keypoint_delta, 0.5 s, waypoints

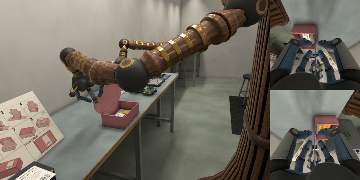R -121 359 1333, -13 87 -48, 45 -38 -81, 38, tips 0 -29 179, 29 0 179, 0 29 179, -29 0 179. L -241 358 1016, 22 87 45, -87 38 -31, 38, tips 0 29 179, 29 0 178, 0 -29 178, -29 0 179. Base. Camera 1362, -1 31 95, 100 4 0

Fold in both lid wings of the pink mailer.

R499526485503496492488503508t500505499i496500499m500496499r504500499 L510525511504496504484504502t500494500i496500500m500505500r507500500 B500500500
